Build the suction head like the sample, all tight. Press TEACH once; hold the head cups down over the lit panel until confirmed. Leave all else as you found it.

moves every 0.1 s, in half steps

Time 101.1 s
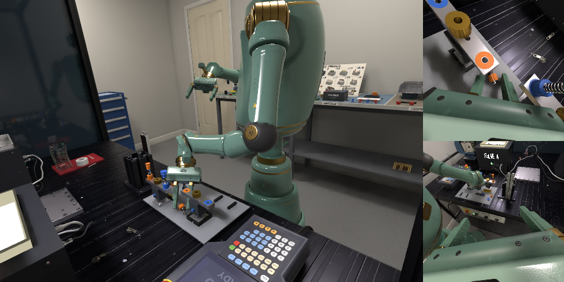C519 R481540517466552422406488532110e554524606 L466607401487576436401493511033e527547391

hold
L500500500502500499467
hold
hold
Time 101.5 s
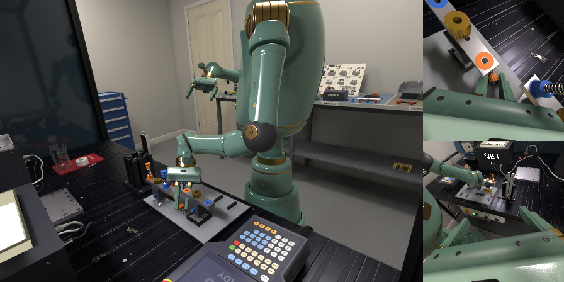C519 R481540517466552422406487532110e554524606 L466607401488577437401493511022e527547391

hold
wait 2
L503488509
L507476519
L513474531498498501500
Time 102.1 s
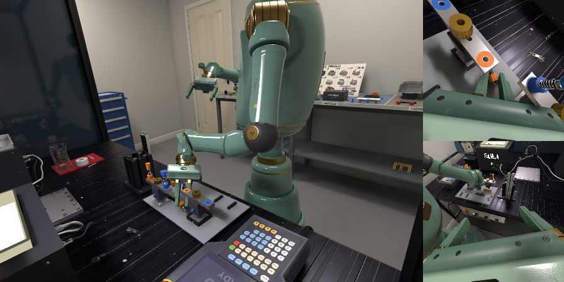C519 R481540517466552422406488532110e554524606 L466604403487577437401493511022e528548392

L525476542498494501500
L546482558500490500500
L563488571500488500500
L570498573497488499500
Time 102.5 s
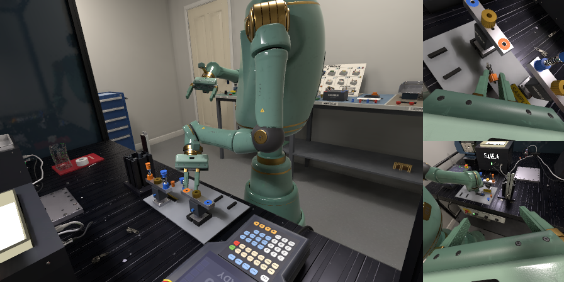C519 R481540517466552422406488532110e554524606 L475600414491577437400493505022e536553403

L564508566497488499500e544516565
L544518546
L523526524500494500500
L509526507
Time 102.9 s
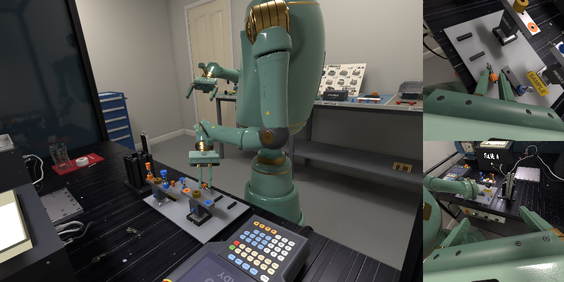C519 R481540517466552422406488532110e554524606 L485603424495576435400493499022e542555412

L503520501
L500510500
hold
hold
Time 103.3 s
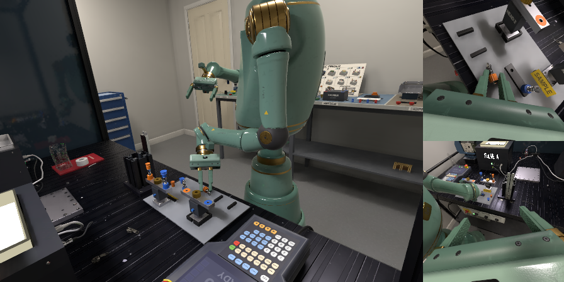C519 R481540517466552422406487532110e554524606 L485606424496576436400493498021e541555412

hold
L502500499500500500515
L502500499500500500511
hold
hold
